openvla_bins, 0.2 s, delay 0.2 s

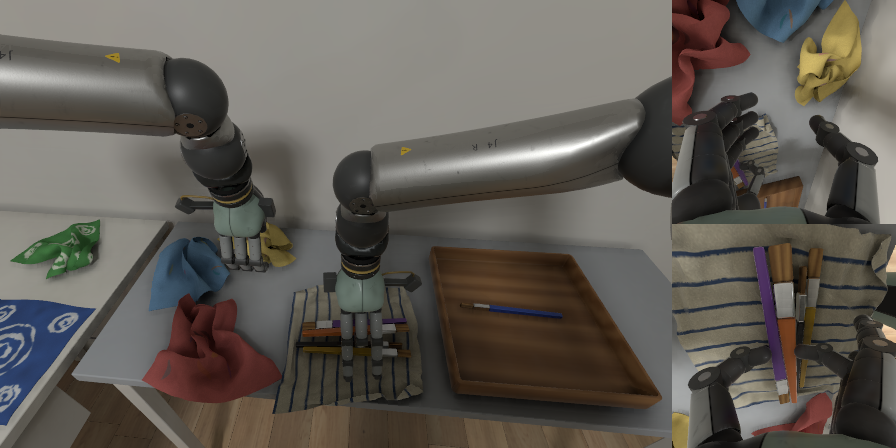R 38 187 585, 1 83 56, 4 56 -83, 23, tips 0 -22 129, 23 83 143, 0 19 130, -23 86 142. L -146 36 597, 2 56 83, 10 -83 55, 60, tips 0 40 145, 23 -38 147, 0 -38 147, -23 -38 147. Base. Camera 551, 0 -76 -65

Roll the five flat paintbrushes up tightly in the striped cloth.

128 129 128 128 128 128 17 128 128 128 128 128 128 128 128 128 128 128 128 128 128 128 128 128 128 122 128 128 128 128 128 128 128 128 128 128 128 128 128 128 128
